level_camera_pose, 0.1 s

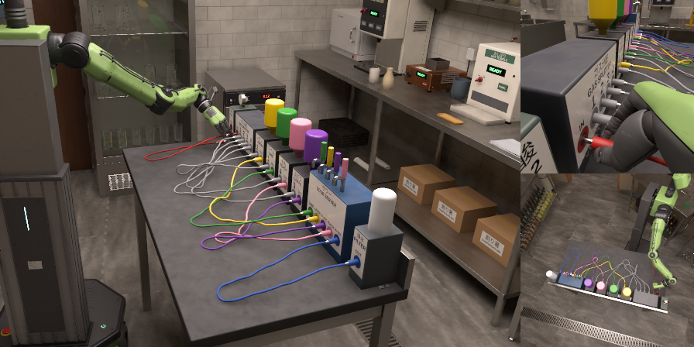R -101 770 2038, 53 84 13, 35 -8 -93, 4, tips 16 33 124, 16 59 126, 7 45 62, -10 44 56. Base. Camera 845, 2 42 91, 100 -4 0
R475693760553584513535492407004t500500500i500500500m500500500r500500500 B500500500

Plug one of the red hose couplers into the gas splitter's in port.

R476693760554583513535493407000t501510497i502489496
